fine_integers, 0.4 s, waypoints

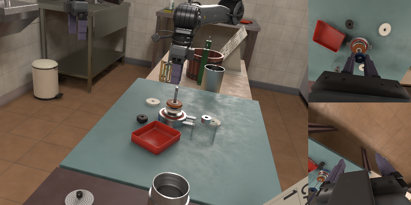R 370 -211 240, 0 0 -100, -50 -87 0, 94. L 355 211 163, 1 0 -100, -98 -18 0, 29. Camera 1213 515 492, -83 -36 -43, -45 89 12
36997,-21097,24002,30336,-8081,31,9400,35533,21084,16325,-24149,20051,-69,2906

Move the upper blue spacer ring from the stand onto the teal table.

37017,-21131,24023,30335,-8059,37,9400,35426,14218,10600,-24173,20108,-27,2402
